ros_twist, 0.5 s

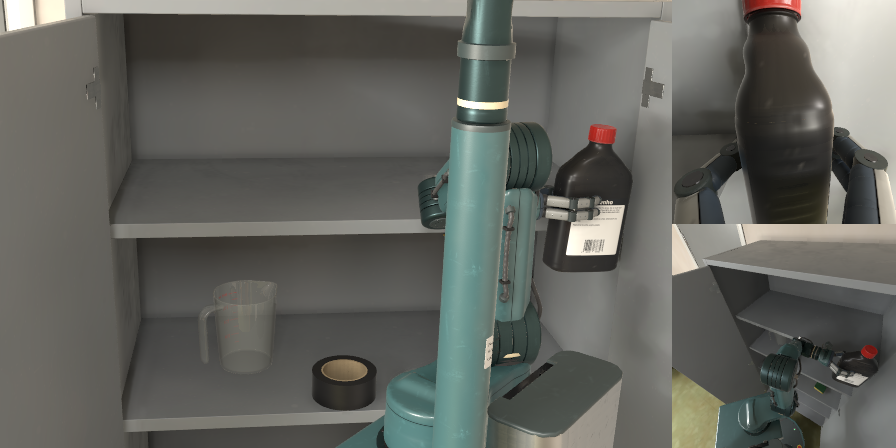R 72 -421 399, -69 -72 0, -72 69 0, 50, tips 0 -35 122, 10 30 123, -10 30 123. Camera -444 832 786, 59 -74 -32, -78 -63 2

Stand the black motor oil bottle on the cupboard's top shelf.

twist: {linear: {x: 0.029, y: -0.018, z: 0.104}, angular: {x: -0.02, y: 0.01, z: -0.05}}
gripper: {position: 0.036}
thumb: {thumb_x: 0.000, thumb_y: 0.000, thumb_z: 0.000}
index: {index_x: 0.000, index_y: 0.000, index_z: 0.000}
middle: {middle_x: 0.000, middle_y: 0.000, middle_z: 0.000}
